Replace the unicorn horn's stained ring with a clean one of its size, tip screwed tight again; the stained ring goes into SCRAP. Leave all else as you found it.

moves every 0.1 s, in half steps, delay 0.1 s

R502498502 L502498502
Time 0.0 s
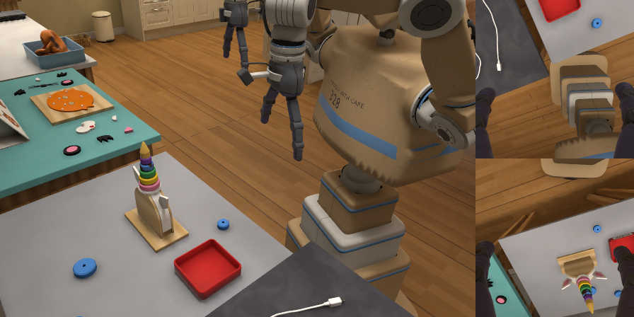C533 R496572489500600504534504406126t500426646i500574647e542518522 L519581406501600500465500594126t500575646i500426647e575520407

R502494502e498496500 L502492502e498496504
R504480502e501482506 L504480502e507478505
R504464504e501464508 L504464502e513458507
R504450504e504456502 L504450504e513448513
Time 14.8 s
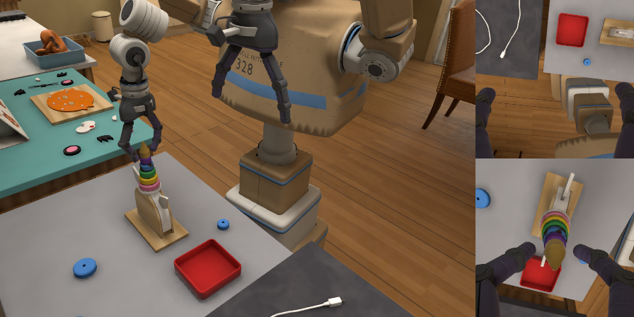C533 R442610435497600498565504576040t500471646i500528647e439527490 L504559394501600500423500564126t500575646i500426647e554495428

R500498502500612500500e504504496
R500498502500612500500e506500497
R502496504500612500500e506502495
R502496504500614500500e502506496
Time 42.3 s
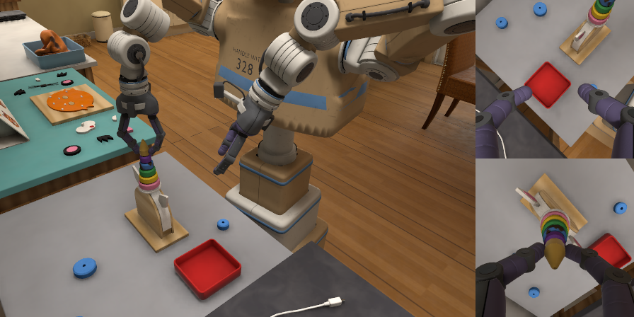C533 R441609437496600502600504498017t500483646i500517646e442521491 L491594402451587504507499600049t500534646i500467647e578517394

R500496504500384500500e504498500
R500498504498384498500
R498498504500386498500e496506498
R498496504500384500500e500506496
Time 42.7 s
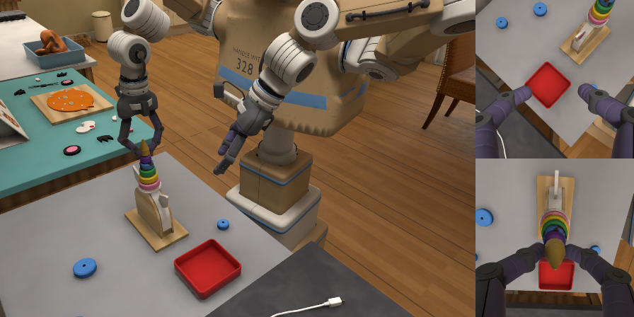C533 R442609436497600498569503573017t500483646i500517646e443519492 L491594402451587504507499600049t500534646i500467647e578517394

R500496504500386500500e502504496
R500496504500384500500e502502498
R500496504500384500500e500504498
R500496504500384498500e500506498
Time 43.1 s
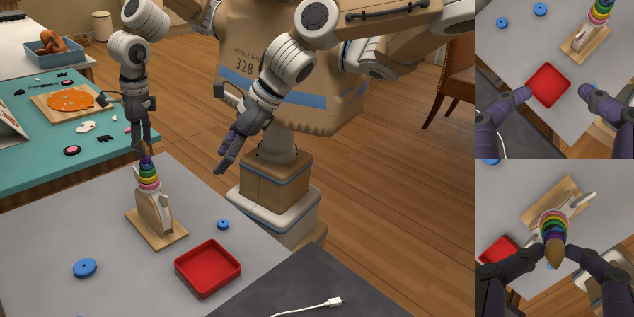C533 R443609435499600497493503600017t500483646i500517646e443520492 L491594402451587504507499600049t500534646i500467647e578517393

R500496504500384498500
R500496502498386500500e504500498
R500496504498384500500e500504496
R500498504500386500500e500506496
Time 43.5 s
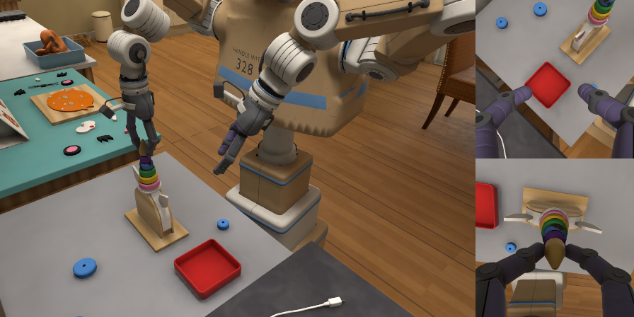C533 R445609436502600497421504562017t500483646i500517646e443519492 L491594402451587504507499600049t500534646i500467647e578517394

R500498504500386500500
R500496504500386500500
R500494504500392500500
R500488504500432500500
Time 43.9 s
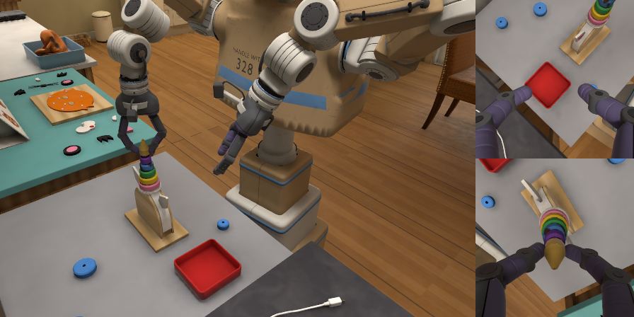C533 R445609437504600500401504485017t500483646i500517646e444518492 L491594402451587504507499600049t500534646i500467647e578517393

R498482504500474500500
R498480504
R500482502
hold
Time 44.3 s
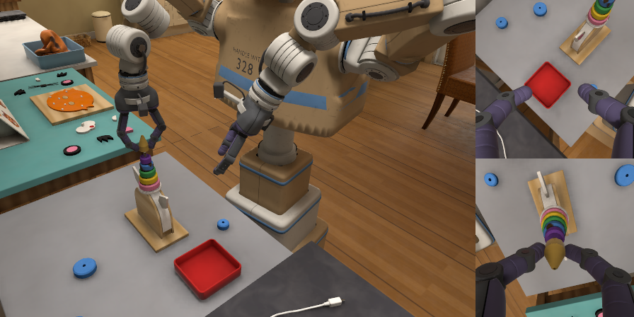C533 R444606438503600501407503464017t500483646i500517646e447515493 L491594402451587504507499600049t500534646i500467647e578517393

hold
hold
R490496517500506498500i500489496 L493484509500502500500
R477498531500510498500t500507497i500490497 L480472516500506500500
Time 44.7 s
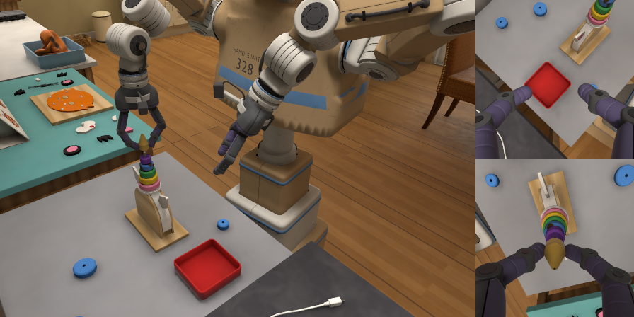C533 R445605438504600501406504465017t500483646i500517646e447515493 L491594402451587505507499600049t500534646i500467647e578517393

R459514551500516500500i500491497 L457468533498508500500
R446534564500522500500t500506498e439512533 L437476549498512500500
R443550572500526500500i500491497e422530538 L422488559500512500500
R444558574500528500500i500492497e412546542 L416496563500514500500
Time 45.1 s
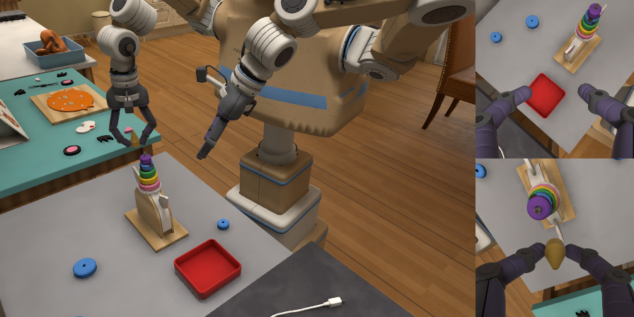C533 R436610448504600500403504478018t500483646i500517646e438514499 L481589409451587507514500599049t500534646i500467647e571514396

R445560570500526502500e420554541 L418502561500514500500
R447562568500526502500i500492498e428558542 L420508559500514502500
R449568570500528500500t500505498e432564545 L418514561500514502500
R451570568500528500500e439570547 L418520561500514502500
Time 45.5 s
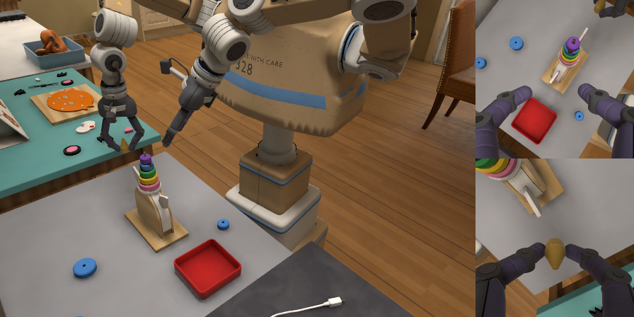C533 R424623462504600499400504497018t500483646i500518647e421524509 L463590422453587513524499597049t500534646i500467647e552514403

R454574561500528502500e448574542 L424526558500512502500
R458576555500526502500 L433532551500512502500
R468574544500524502500 L450538538498510502500
R477568531500520502500 L470544521498508502500
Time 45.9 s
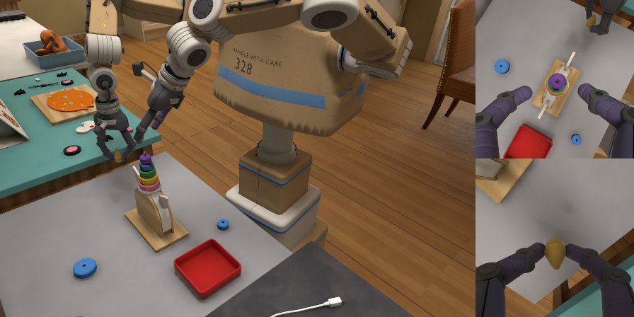C533 R414640474504600499402504517018t500483646i500517647e410539519 L447597434455587517533499594049t500534646i500467647e535520412

R490552517500516500500e487552509 L489536509
R495540511500512500500 L500526504500502502500
R500520504 L504512502
Ri500492497
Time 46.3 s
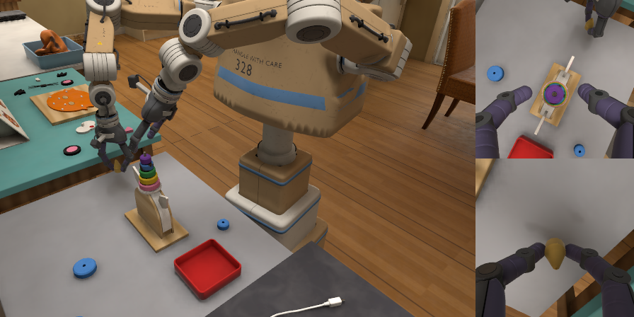C533 R411651477504600499404504527018t500483646i500517647e407548521 L444604436455587518536499593049t500534646i500467647e530525414

hold
hold
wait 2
R504496498 L506498497
hold
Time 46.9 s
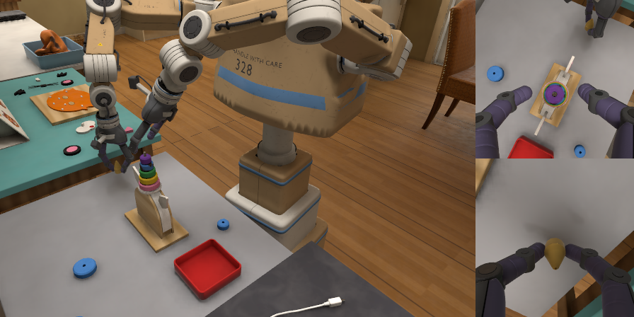C533 R411651477504600498404504527018t500483646i500517647e407549521 L444604436454587518536500593049t500534646i500467647e530526413

hold
hold
L504510500
L504524502
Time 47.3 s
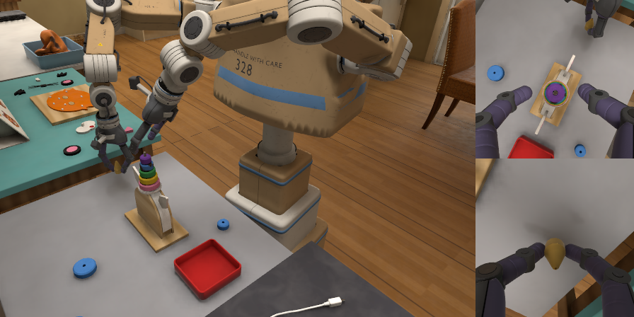C533 R411651477504600498404504527018t500483646i500517647e407549521 L444604435454587518536500593049t500534646i500467647e530526413

L504536502
L504540500
L504534502
L504524502
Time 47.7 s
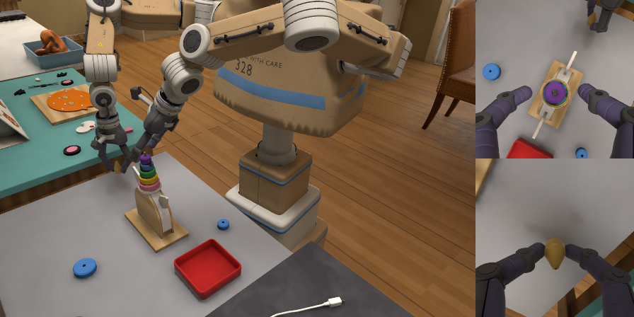C533 R411651477504600498404504527018t500483646i500517647e407549521 L444611435454587518536499593049t500534646i500467647e528530412

L504510502
hold
hold
Lt500495500i500505500
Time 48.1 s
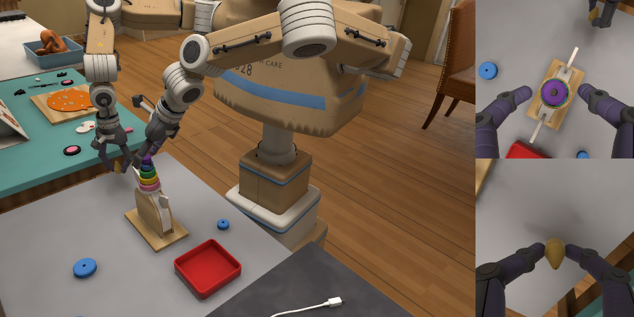C533 R411651477504600498404504527018t500483646i500517647e407549521 L444615435454587518536500593049t500534646i500467647e528532412

hold
Li500505500
Lt500495500i500505500
Li500505500
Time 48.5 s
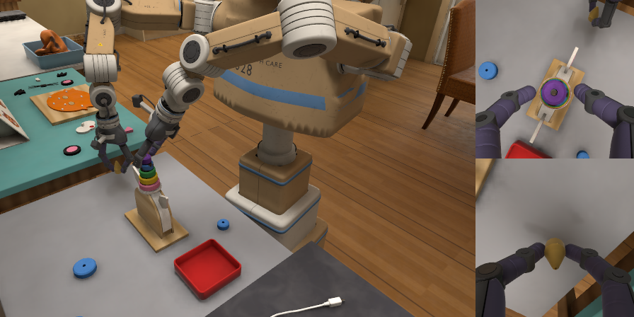C533 R411651477504600498404504527018t500483646i500517647e407549521 L444615435454587518536500593040t500529646i500472647e528532412

Lt500495500i500505500
Lt500496500i500505500
Lt500496500i500505500
Lt500496500i500505500
